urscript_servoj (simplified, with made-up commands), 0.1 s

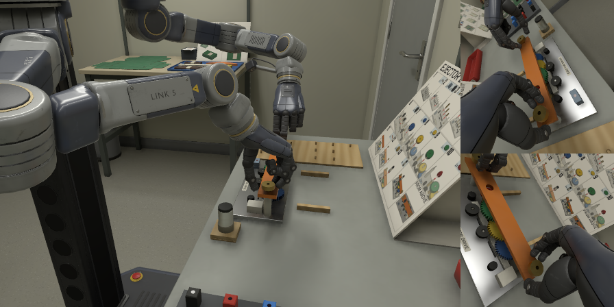R joints 53 77 -98 111 57 -55 31, 465 -118 85, -1 -1 -100, 83 55 -1, 35, tips 14 22 124, 24 72 126, 6 72 125, -10 40 64, -22 40 56. L joints 49 77 -92 90 105 -63 -52, 467 119 87, 0 0 -100, -9 100 0, 35, tips 15 -22 124, 24 -72 126, 6 -72 126, -10 -40 62, -22 -39 56. Torso joints 567. Base. Camera 545 -718 426, -22 88 -42, 97 24 -2
right: servoj([0.9332, 1.3459, -1.7089, 1.9352, 0.9971, -0.9617, 0.5395])
right: rq_move(162)
right: set_thumb([0.014, 0.022, 0.124])
right: set_index([0.024, 0.072, 0.126])
right: set_middle([0.006, 0.072, 0.125])
right: set_ring([-0.010, 0.040, 0.064])
right: set_little([-0.022, 0.040, 0.056])
left: servoj([0.8590, 1.3401, -1.6006, 1.5626, 1.8330, -1.0970, -0.9021])
left: rq_move(162)
left: set_thumb([0.015, -0.022, 0.124])
left: set_index([0.024, -0.072, 0.126])
left: set_middle([0.006, -0.072, 0.126])
left: set_ring([-0.010, -0.040, 0.062])
left: set_little([-0.022, -0.039, 0.056])
set_torso([0.567])
set_base([0.000, 0.000, 0.0000])

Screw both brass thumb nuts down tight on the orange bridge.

right: servoj([0.9517, 1.3941, -1.7101, 1.8239, 1.3794, -0.8427, -0.0236])
right: rq_move(161)
right: set_ring([-0.010, 0.040, 0.066])
right: set_little([-0.021, 0.039, 0.059])
left: servoj([0.9308, 1.4107, -1.7041, 1.7186, 1.6765, -0.8599, -0.4713])
left: rq_move(161)
left: set_thumb([0.015, -0.023, 0.124])
left: set_ring([-0.010, -0.040, 0.064])
left: set_little([-0.021, -0.040, 0.058])
